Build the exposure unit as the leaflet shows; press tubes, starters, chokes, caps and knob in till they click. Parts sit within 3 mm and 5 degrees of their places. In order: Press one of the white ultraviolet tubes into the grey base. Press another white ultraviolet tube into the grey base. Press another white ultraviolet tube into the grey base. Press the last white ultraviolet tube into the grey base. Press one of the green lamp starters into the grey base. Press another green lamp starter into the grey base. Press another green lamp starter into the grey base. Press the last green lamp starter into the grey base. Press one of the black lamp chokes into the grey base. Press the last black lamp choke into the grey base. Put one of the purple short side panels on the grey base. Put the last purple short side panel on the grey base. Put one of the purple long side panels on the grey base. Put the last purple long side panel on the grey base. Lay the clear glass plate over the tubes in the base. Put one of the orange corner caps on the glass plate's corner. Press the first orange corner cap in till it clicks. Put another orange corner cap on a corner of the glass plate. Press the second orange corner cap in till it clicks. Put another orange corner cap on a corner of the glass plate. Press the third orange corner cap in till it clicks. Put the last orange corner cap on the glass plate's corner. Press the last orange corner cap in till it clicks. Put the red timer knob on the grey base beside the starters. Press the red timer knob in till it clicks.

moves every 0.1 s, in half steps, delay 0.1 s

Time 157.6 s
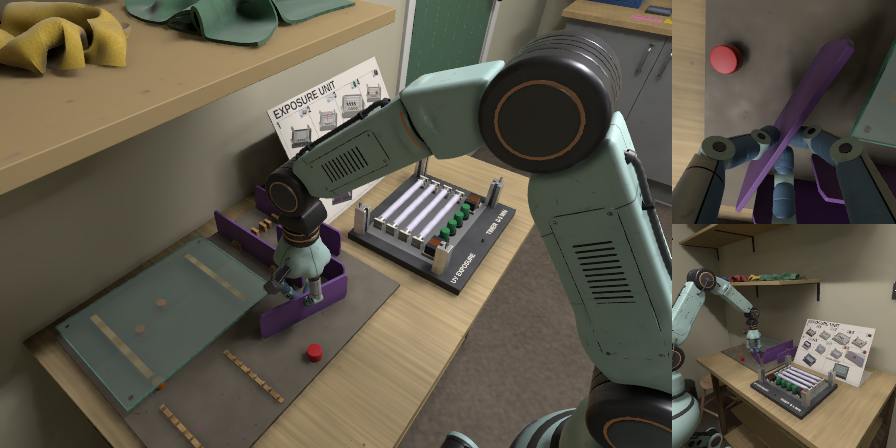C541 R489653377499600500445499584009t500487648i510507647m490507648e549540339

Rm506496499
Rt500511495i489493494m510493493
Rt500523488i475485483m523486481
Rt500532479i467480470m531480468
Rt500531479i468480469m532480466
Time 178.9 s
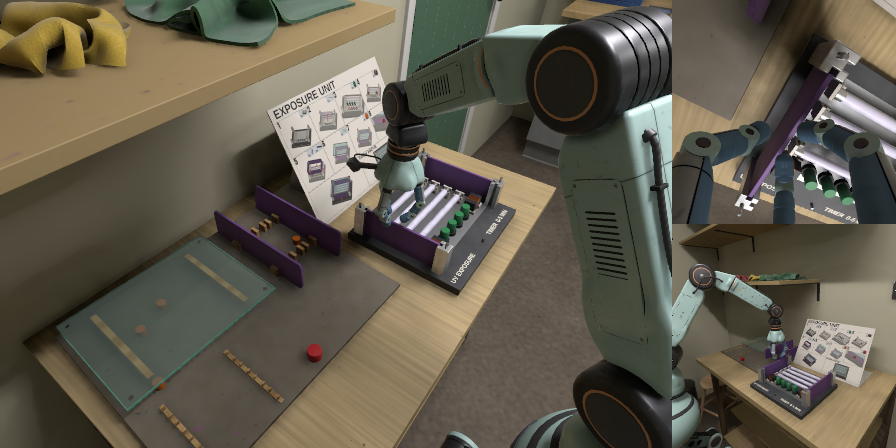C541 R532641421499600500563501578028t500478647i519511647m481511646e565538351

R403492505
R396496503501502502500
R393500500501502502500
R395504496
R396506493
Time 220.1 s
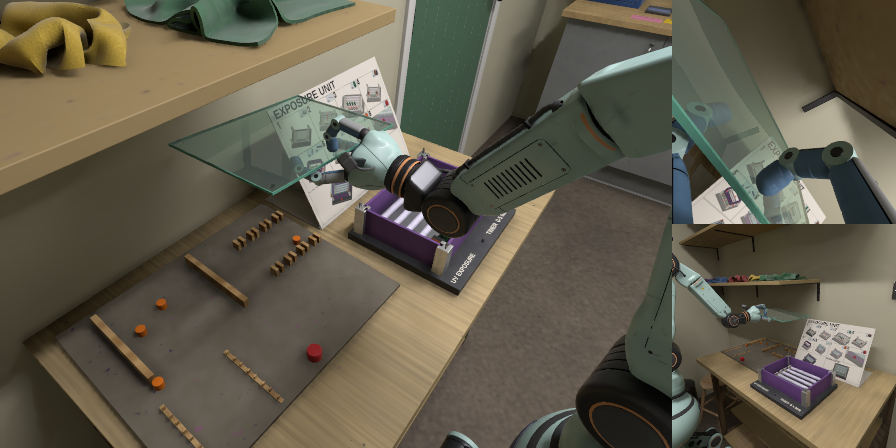C541 R496585405422493563556446563071t500442646i489494610m443518645e579525320

R595514551
R595522551504500502500
R592526548504500499500
R594532544
R593538540506502501500
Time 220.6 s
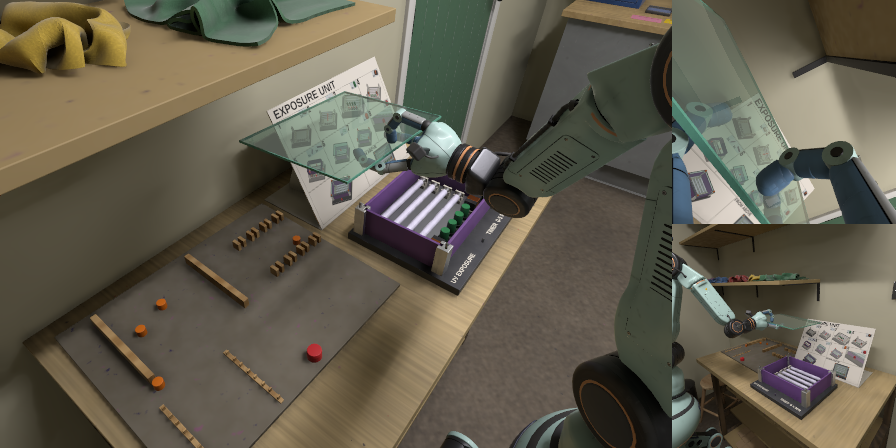C541 R524591420422495562553443563071t500442646i488494610m443518645e577526328

R592544538506500501500
R589548535
R586552532503500500500
R583556528504502499500
R578556521
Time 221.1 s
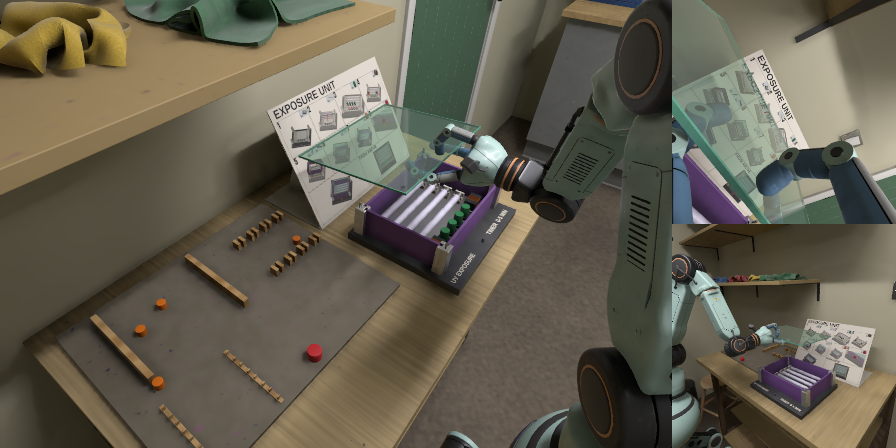C541 R549603430421496561552442563071t500442646i489494610m443518645e582532349

R568554516503500500500
R559550511503500500500
R550548508506500501500
R542544504
R535540502
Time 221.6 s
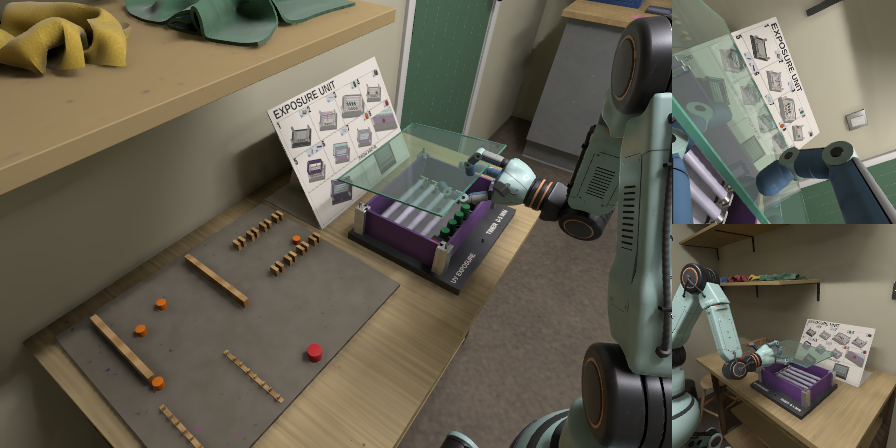C541 R567618434421497562551439561071t500442646i488494610m443518645e594542366

R527536501501500502500
R517530499
R510524500
R504518499
hold
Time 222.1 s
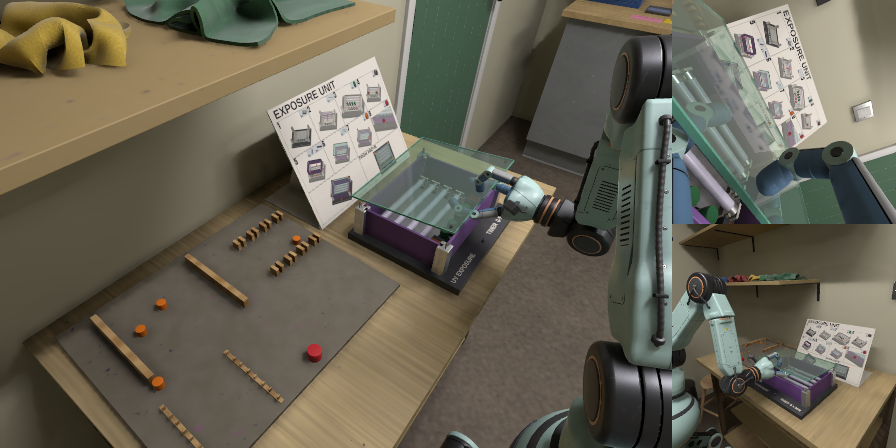C541 R573628435421497561550439562071t500442646i489494610m443518645e600549374

R500500500
hold
hold
hold
hold
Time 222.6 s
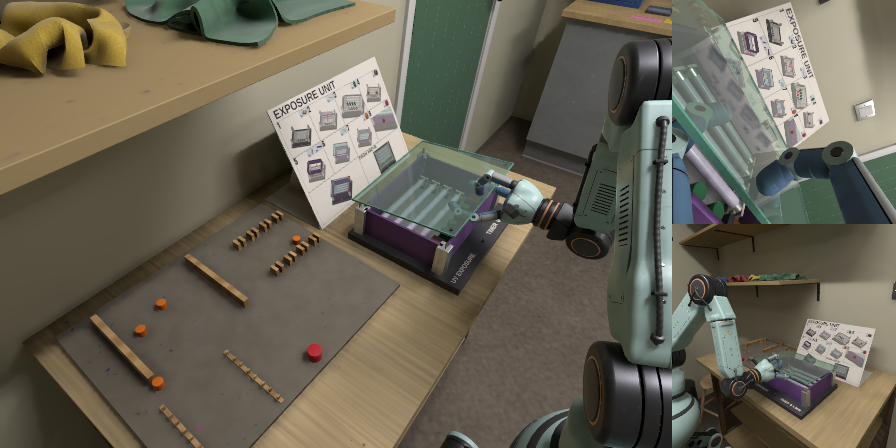C541 R573630435421497562550439562071t500442646i489494610m443518645e601550375

R500496497
hold
hold
hold
R500500500
R500504500504500505500
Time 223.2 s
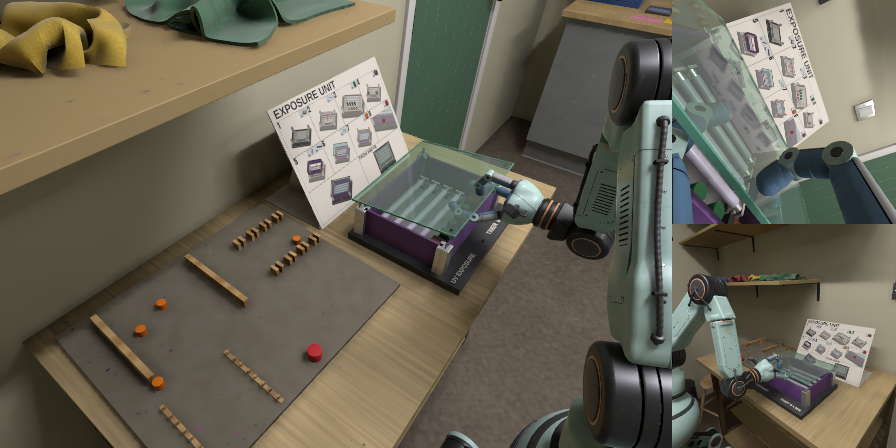C541 R574629434421497562550439562071t500442646i489494610m443518645e601550375

R499508498
R499508496504500505500
R500504497504500505500
hold
hold
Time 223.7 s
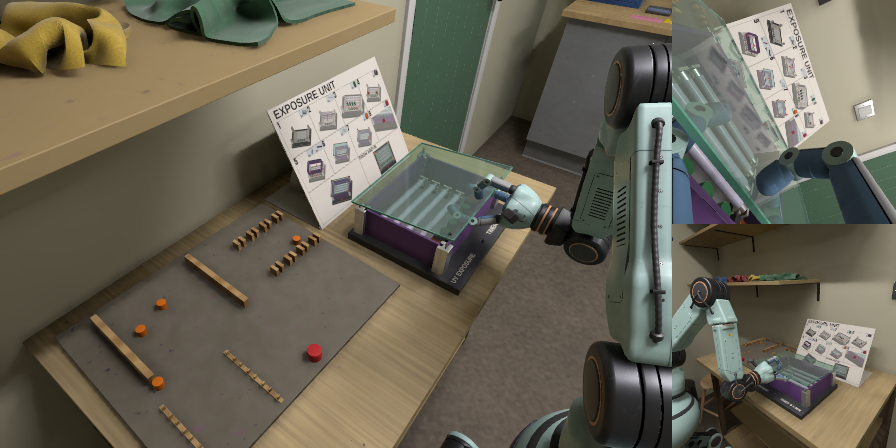C541 R573632434421496562551439561071t500442646i489494610m443518645e601553378

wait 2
R499498498505500503500
R499500498
R500502500
R500504500
R502504499
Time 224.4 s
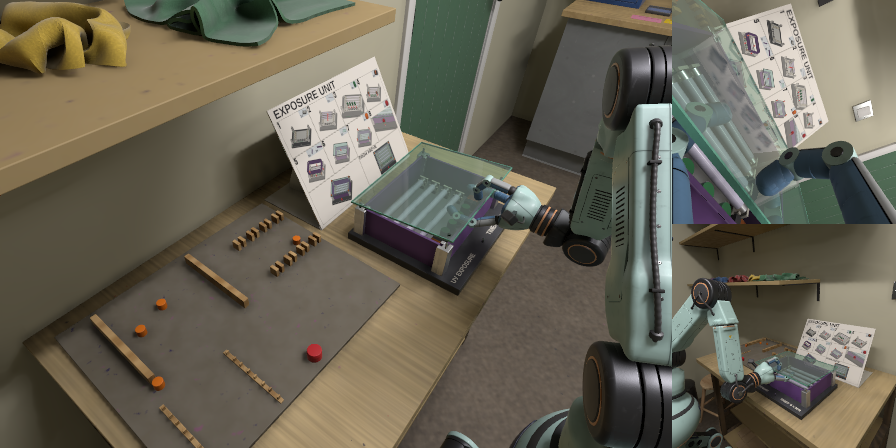C541 R573632434421495561551439560071t500442646i489494610m443518645e601554378

R502506499
R500506500
R499508498
R499510498
R500510500
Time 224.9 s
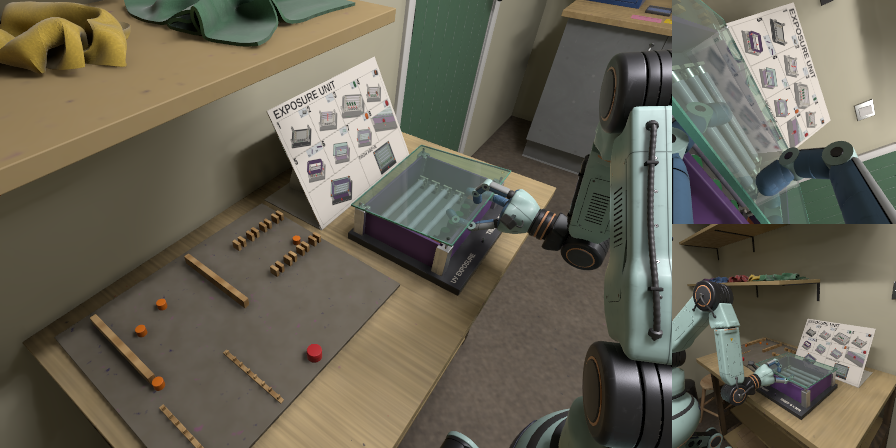C541 R573634434421494561551439560070t500443646i489494610m443518645e602556380

R500510500
Rt500503500
hold
Rt500502499
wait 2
R500502500
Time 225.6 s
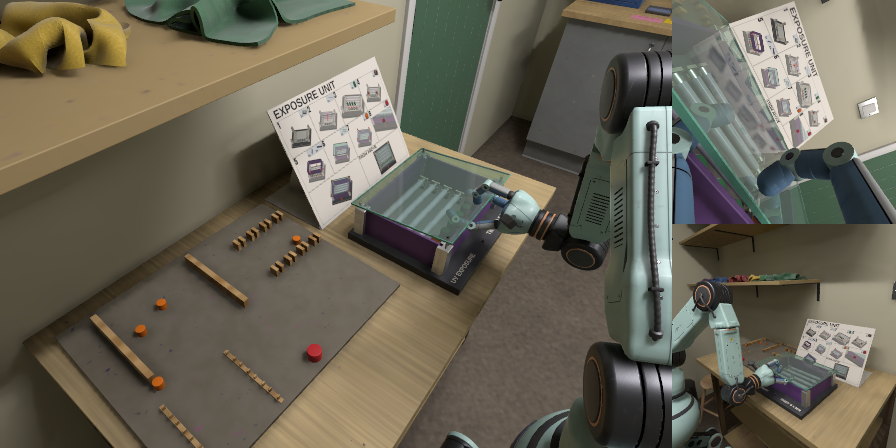C541 R573635434421495561552441562070t500445647i488495610m442518645e602556380

R500498500
R500492500
R500486500
R499480498
R499480498t500505500
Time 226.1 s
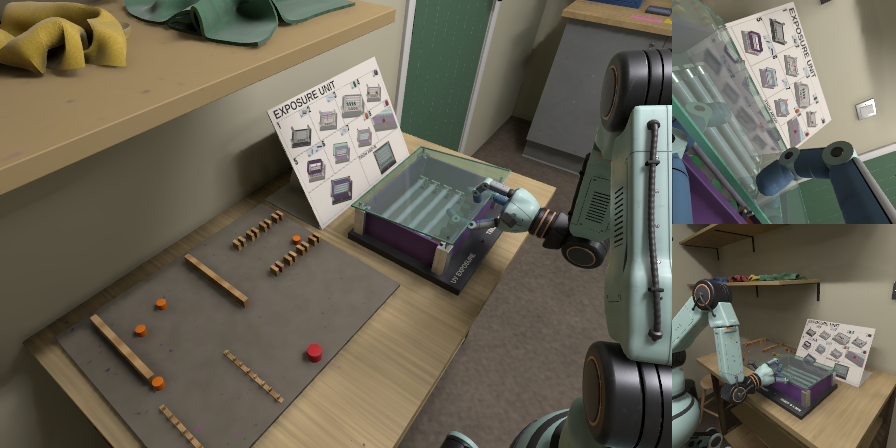C541 R573633434421495562551439561071t500442646i489494610m443518645e602555379

R502486499
Rm512509501
hold
hold
R500494500501500502500
R500492500498500501500
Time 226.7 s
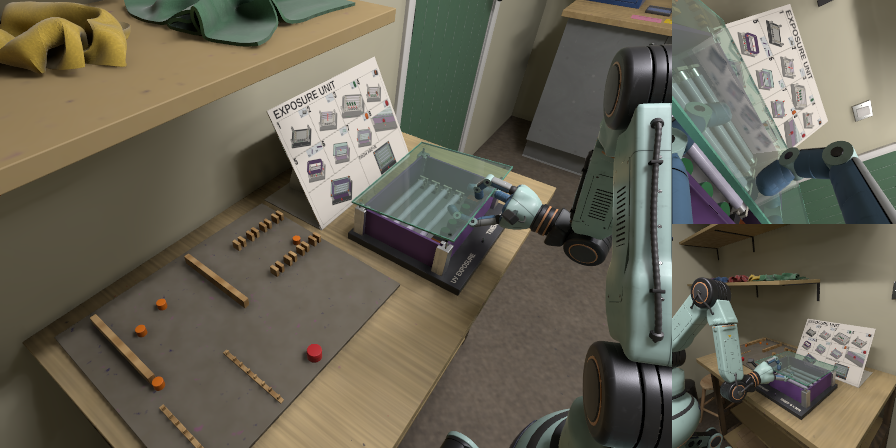C541 R573632434421495561551439560071t500442646i489494610m443518645e601553378

hold
R498494501501502502500
hold
hold
hold
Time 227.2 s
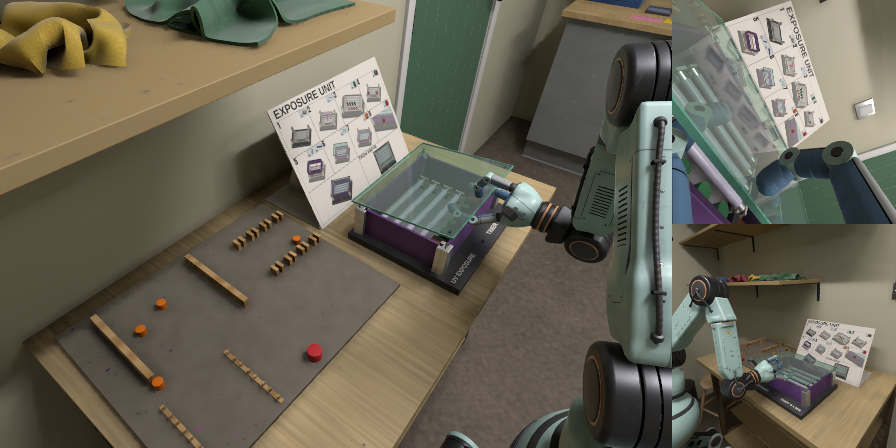C541 R573631434422497562551439561071t500442646i489494610m443518645e601551376

R500498500501500502500
R497498500
R497498500
R500500500
R500504500
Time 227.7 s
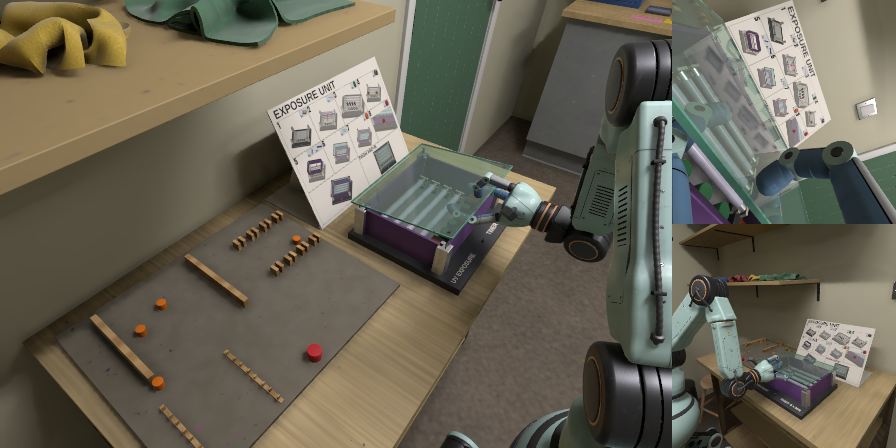C541 R573631434422498562551440562071t500442646i489494610m443518645e600551376

R500506500
R499506498
R499506498
R500508500
R500508500
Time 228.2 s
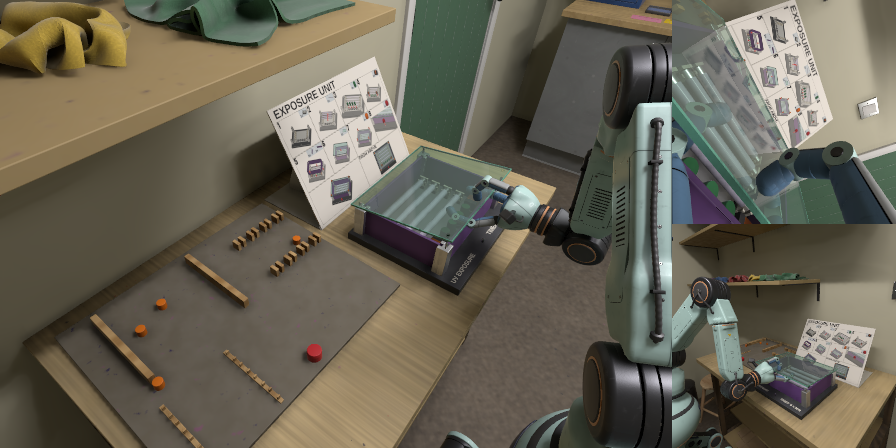C541 R573633434422498562551440562071t500442646i488494610m443518645e601553378

hold
hold
hold
Ri505503512
Ri512507516
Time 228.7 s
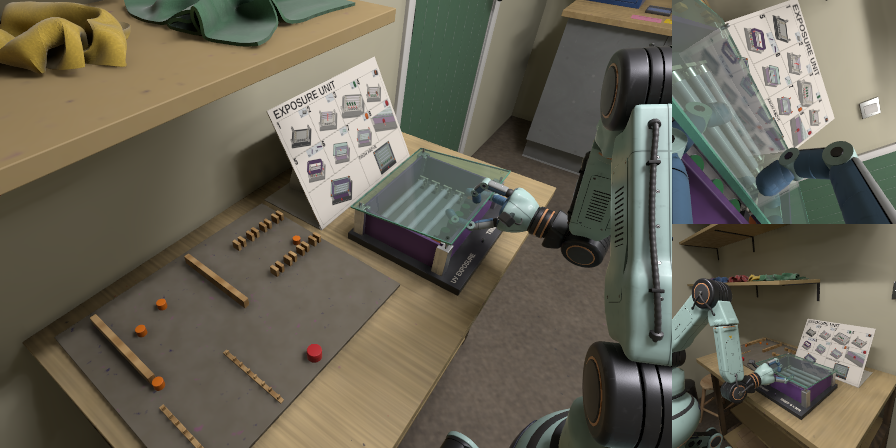C541 R573634434422498562551440562071t500442646i489494610m443518645e601554379

Ri512507516
R500500500i515509514
R500502500499500496500i516510513
Ri517510512
Ri514508509
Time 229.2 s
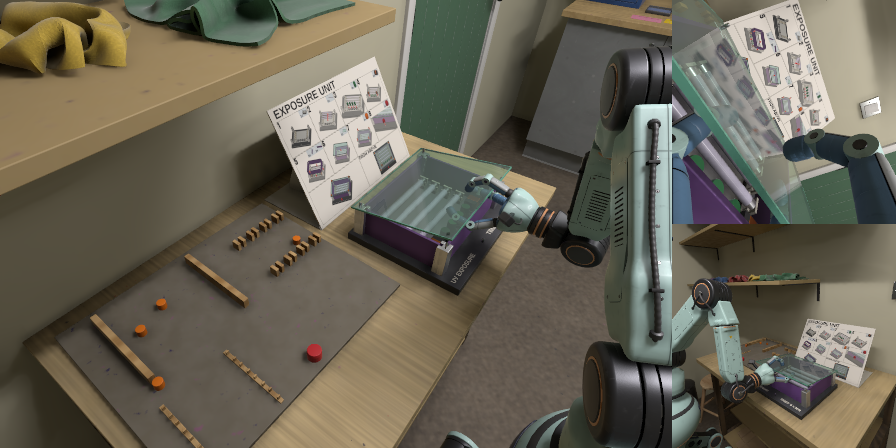C541 R573635435422499562550440562064t500447646i509506634m449523646e601554379

Ri509505506
hold
hold
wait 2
R512500493500498500500
R521502485498498501500
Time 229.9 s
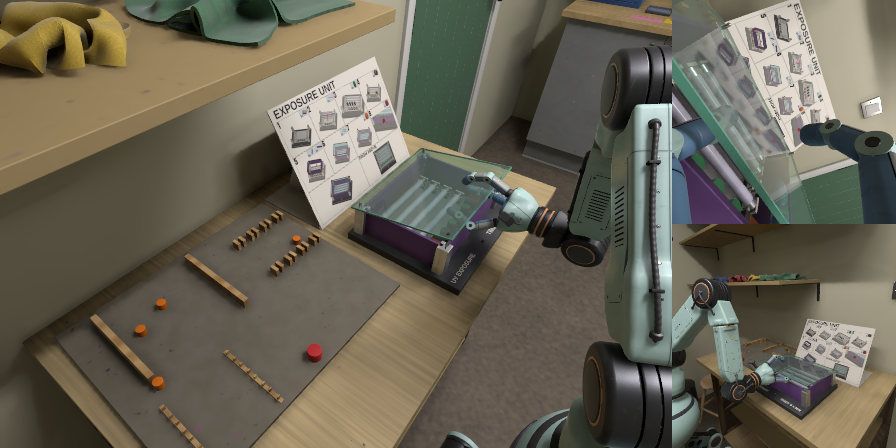C541 R573635434422499562550440562073t500447646i520513642m449523646e601554378

R527502483500498503500
R526502481498498501500
R526504481498498501500
R526504481498498501500
R524502485498498501500
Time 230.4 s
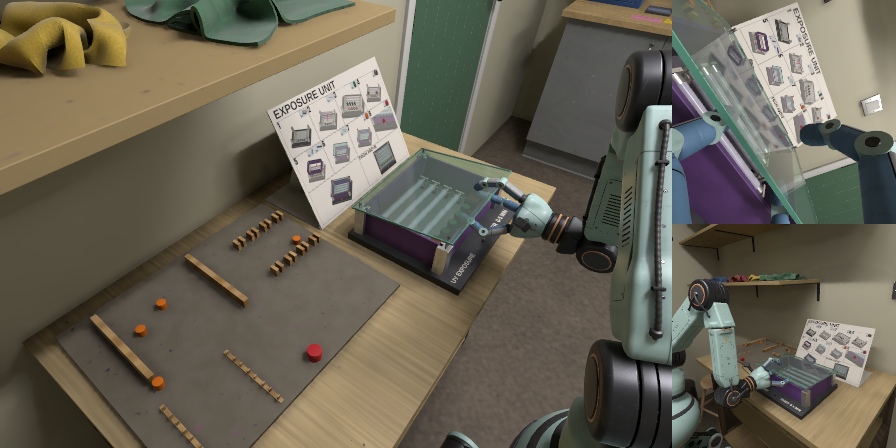C541 R579636430420498560550442565073t500447646i520513642m449524646e607555379

R518502488498500501500
R509500492
hold
hold
hold
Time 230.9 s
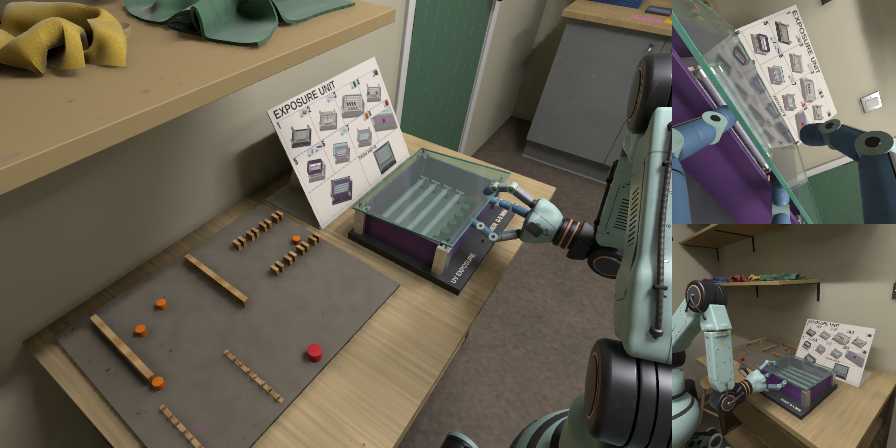C541 R583636428420498560551444566072t500447646i520513642m450524646e610555378

R500500500
R499502498
R500504497
R502504499
R500506500
R500508500
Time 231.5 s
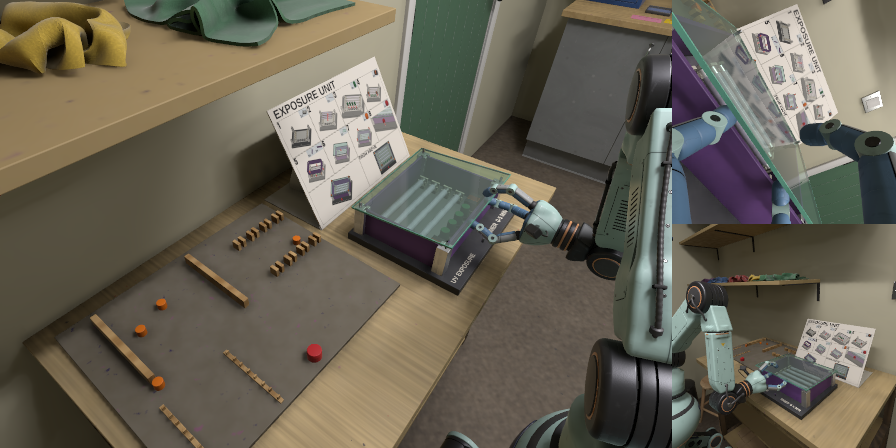C541 R582638428420498560551444566072t500447646i520513642m450524646e610556379

R502508499
R500510497
R499512498
R500514500
R500518500
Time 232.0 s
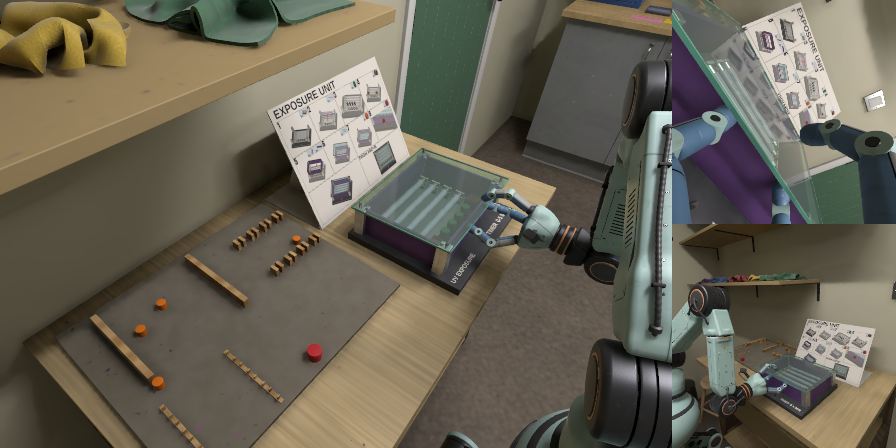C541 R582640427420498560551444566072t500447646i520513642m450525646e611558381

R499520498
R499514498
R502506499i500500502
Ri500499503
R500500500i500499503
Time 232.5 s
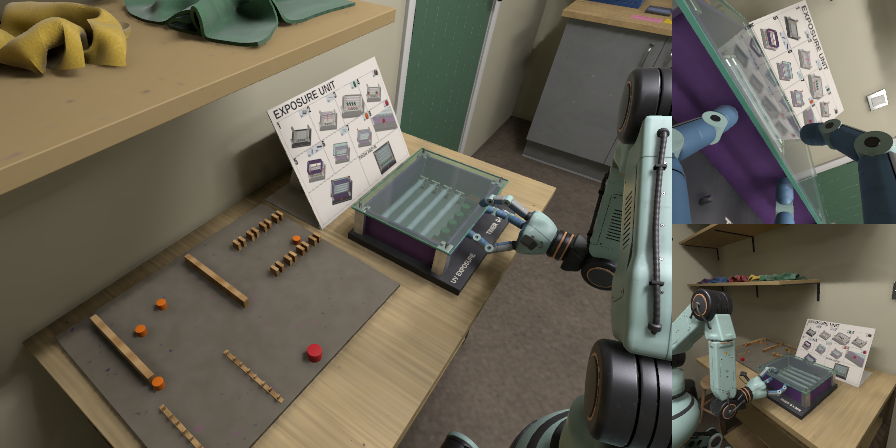C541 R583644427420498560551444565071t500447646i520513643m455527646e612562383

Ri499499502
Ri499499502
hold
hold
hold
R515500490t500502501i503501500m505496500
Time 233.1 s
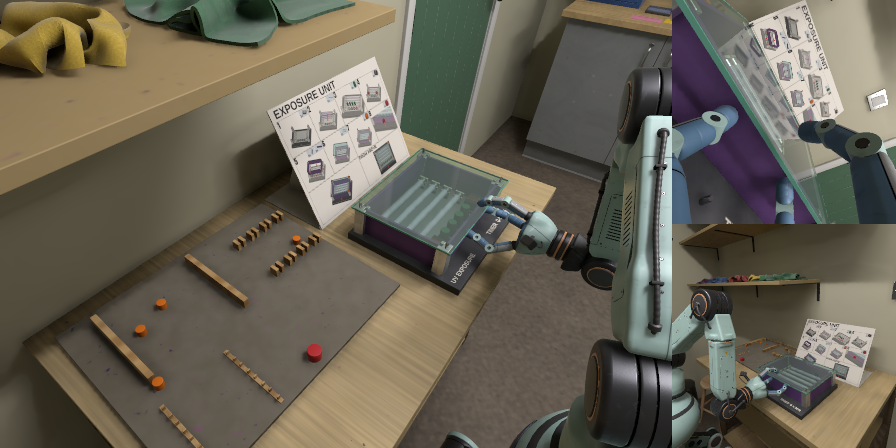C541 R582644427420498560551444565070t500447646i519512647m455527646e612562383

R527500480t500513501m511493501
R528490477498504494500
R519476476497508487500t500512500m510494500
R507462474499514480500t500513500m511494500
R495456473500516474500t500513500m511494500
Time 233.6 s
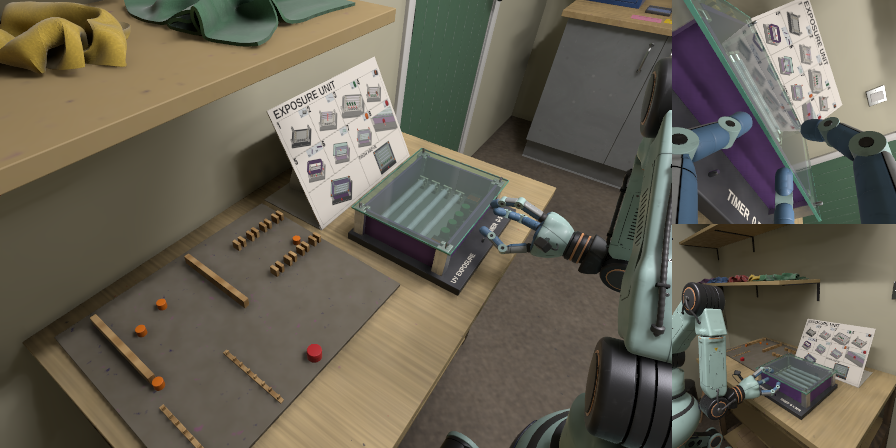C541 R588642423422503563550442564055t500460647i522513647m465520647e615557378

R481456480501512470500t500504499i496498499m505497499
R463460489503504466500t500514494i482490491m519489492
R446468503505498465500t500506498i494497498m507496498
R436474514508492465500t500516495i486492492m517490492
R422478515509488467500t500497502i506503503m498501502
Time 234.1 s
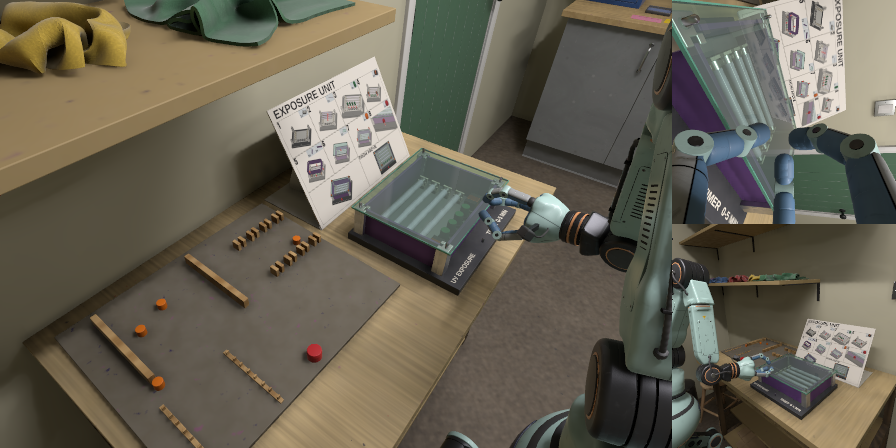C541 R579631419431524568533426559021t500478644i512507642m484510643e599537359

R411480509509486467500t500494503i511506505m493504504
R402482501509486467500
R396484493509486470500
R395486483507486474500
R397488473506484476500
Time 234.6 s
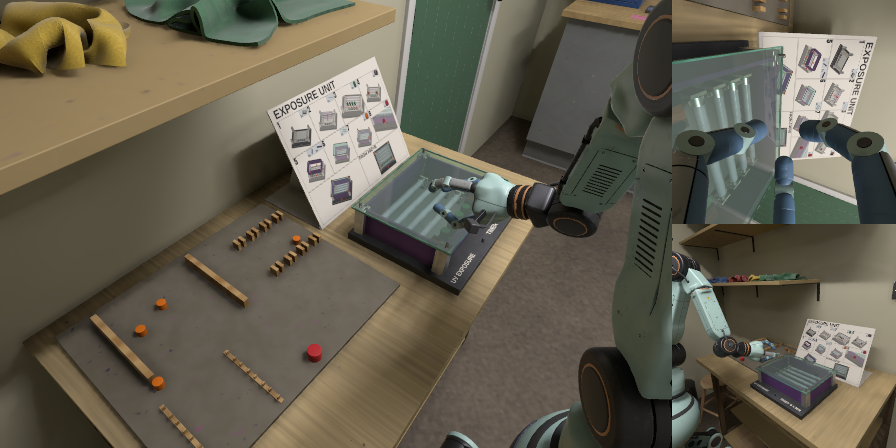C541 R553627420432539562502416555034t500474646i521512647m479512646e582529341

R398490465505484478500
R402490457502486480500
R406490446502486480500
R412492438502484483500
R420494431500484484500
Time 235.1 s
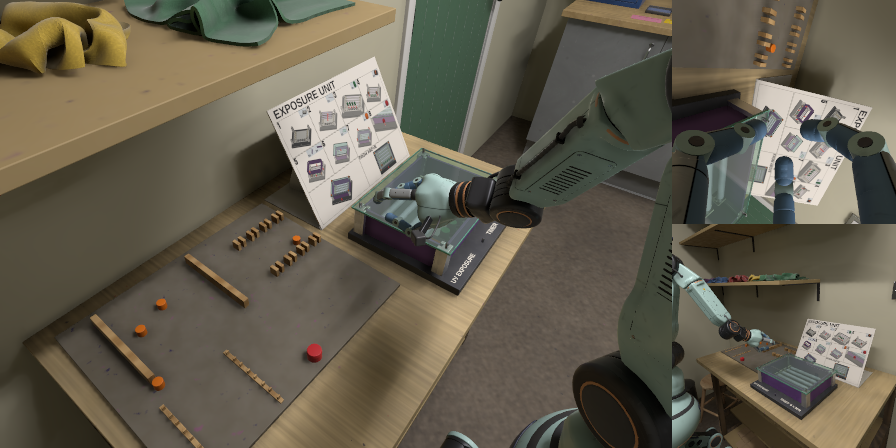C541 R529625410433550556480416550035t500474646i522513647m478513646e578525323

R425496425499484483500
R433496416497484481500
R440496412497484481500
R446498407495484481500
R448500408493486479500
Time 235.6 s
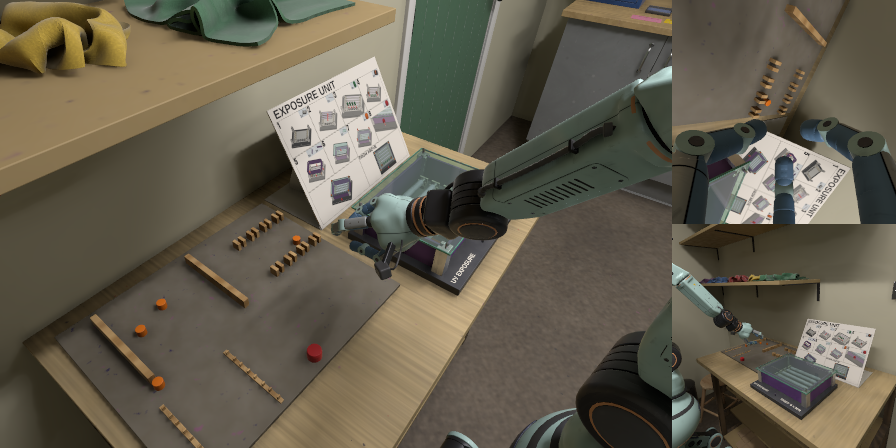C541 R508624386436562545457422546035t500474646i522513647m478513646e586523312

R433502423492486478500
R414508436491486476500
R401514447491488476500
R397516451491490476500
R401516452490492475500
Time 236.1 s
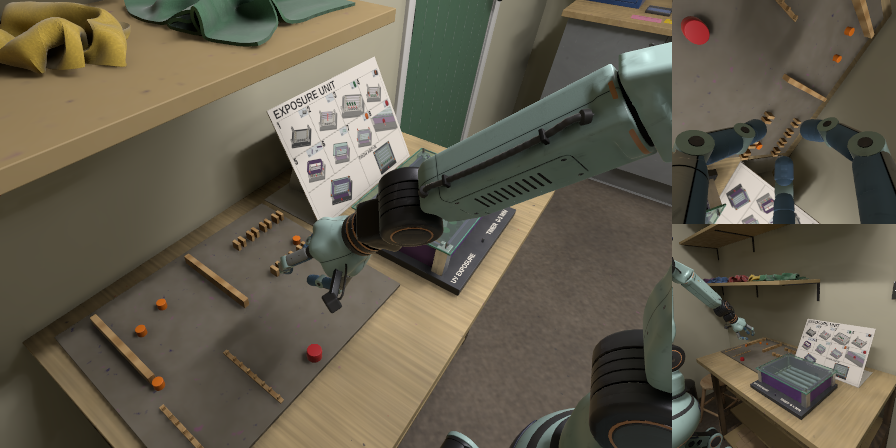C541 R490626369446577534438436545035t500474646i522513647m478513646e585524317

R404516453488494473500
R402518454488496473500
R403520455488498476500
R405526454487498475500
R405530454485498476500
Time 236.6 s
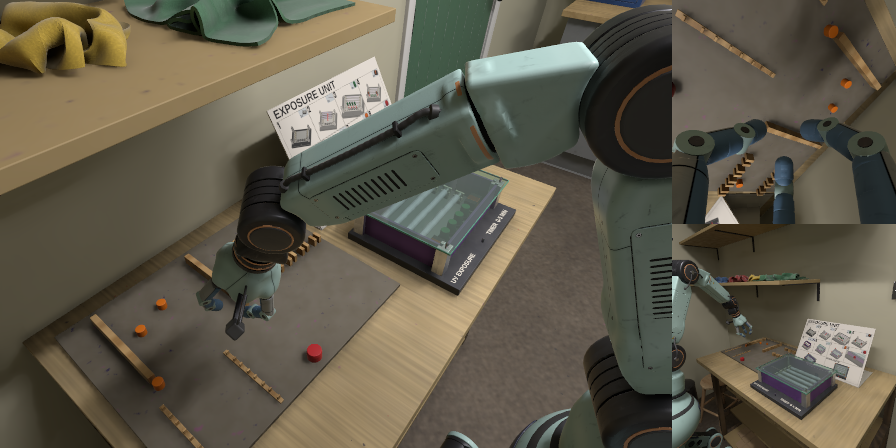C541 R461631355468592523422461548035t500474646i522513647m478513646e559531325

R407534457485500476500
R412542459485500476500
R417550462484500477500
R429558468483502480500
R447560477485502482500
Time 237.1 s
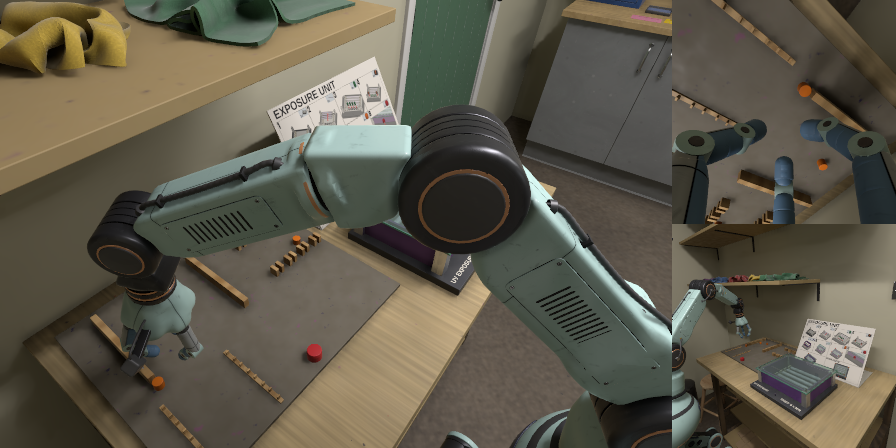C541 R438643343491599508416488552035t500474646i522513647m478513646e528552326

R464556485486500483500
R481544493490500488500
R490534498492502491500
R497518500
R498506501
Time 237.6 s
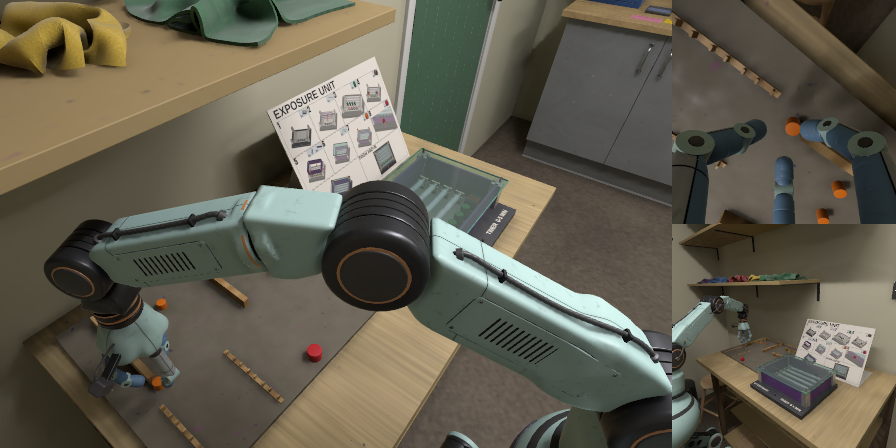C541 R431656340505600498416505554035t500474646i522513647m478513646e512573327

hold
hold
R500512500
R500524503498500501500
R500532503
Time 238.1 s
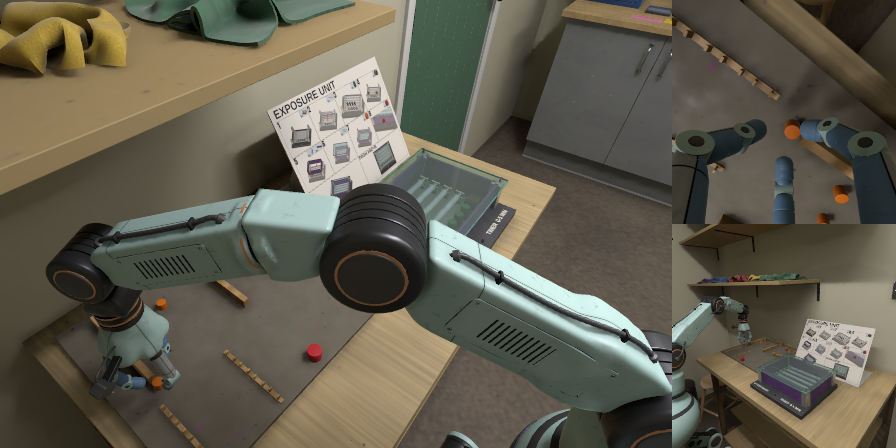C541 R431657340504600498416505554035t500474646i522513647m478513646e512574327

R498532501
R500526500
R500518500
R500510500
hold
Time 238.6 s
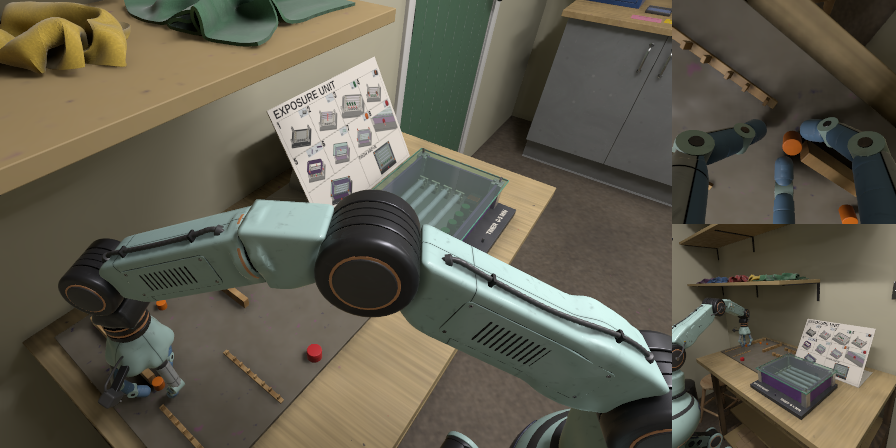C541 R431664340504600497416505554035t500474646i522513647m478513646e511577328

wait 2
Ri497498501m503498501
Ri493496497m507496497
Ri493496497m507496497
Ri493496497m507496497
Ri493496497m507496497
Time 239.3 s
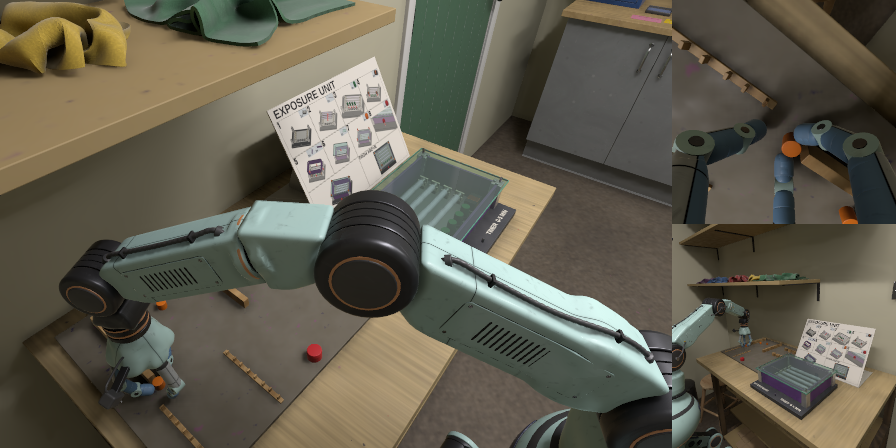C541 R431664340504600497416505554027t500474646i516509645m484510645e510577328

Ri493497497m507496497
Rm506498497
hold
hold
R500492500m506500498
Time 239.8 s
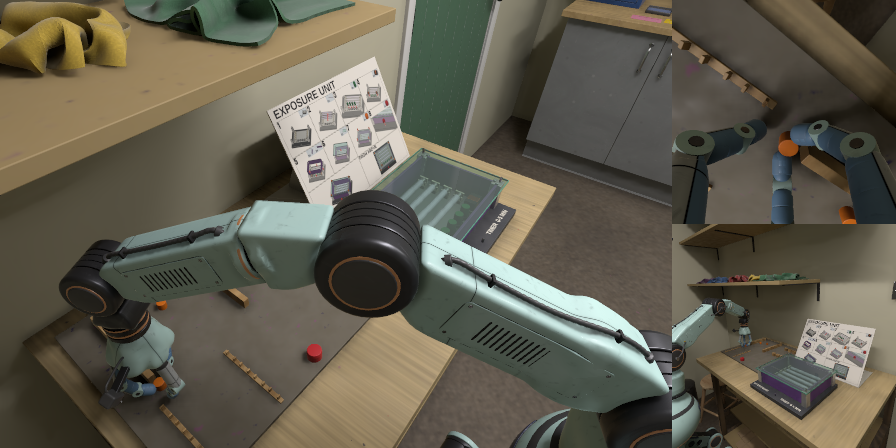C541 R431664340504600497416505554023t500474646i515507644m485506644e510577328

R503484500
R512486508
R524490519
R540490532500508500500
R552486540500518500500
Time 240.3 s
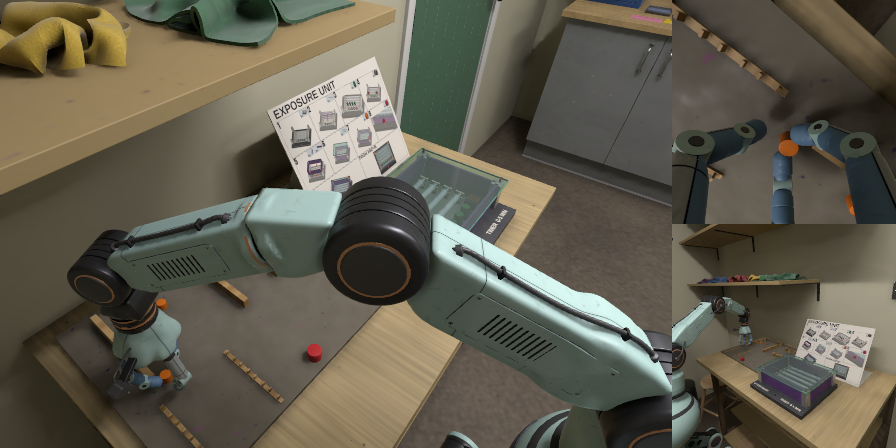C541 R435661343504600497416504554023t500474646i515507644m485507644e513573329

R563482551502526499500
R573480557502530499500
R578480560502530499500
R584478563502532499500
R584476563502532499500
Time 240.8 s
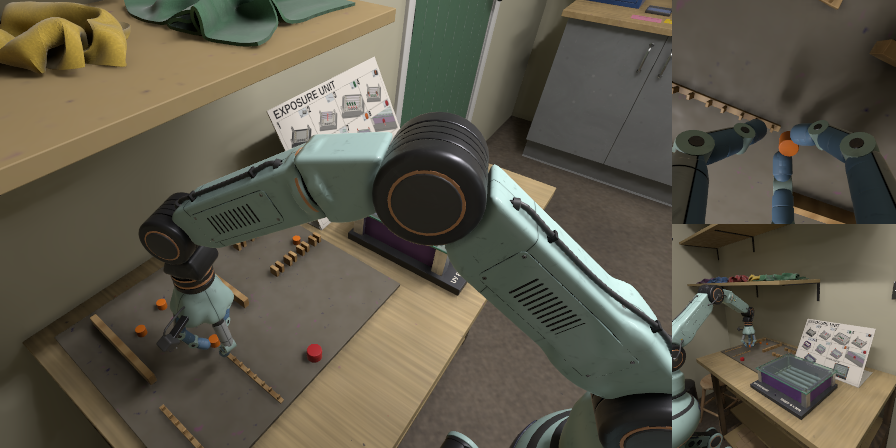C541 R452657356503600497431504572023t500474646i515507644m485507644e525558335

R586476564502530499500
R586476564502530499500
R585478562502532499500
R587478561502532499500
R587478561502530499500
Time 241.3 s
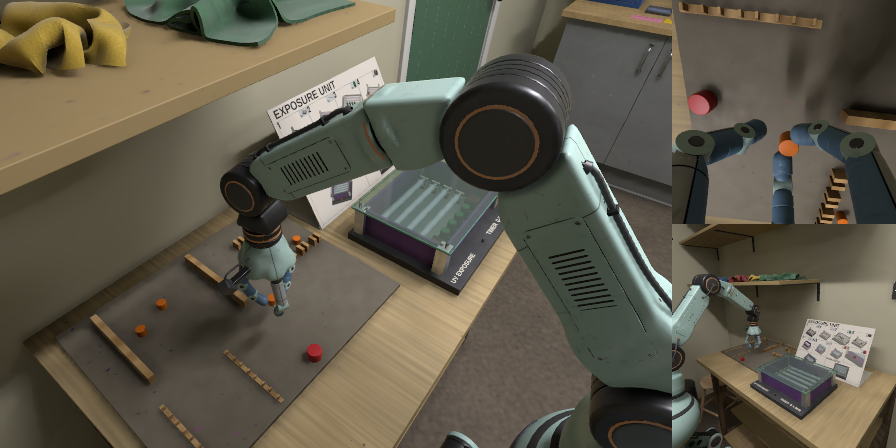C541 R478650375502600498458503591023t500474646i515507644m485507644e540546340

R588478562500530497500
R587478561500530497500
R587478561502530499500
R589480561502530499500
R589482561502530499500
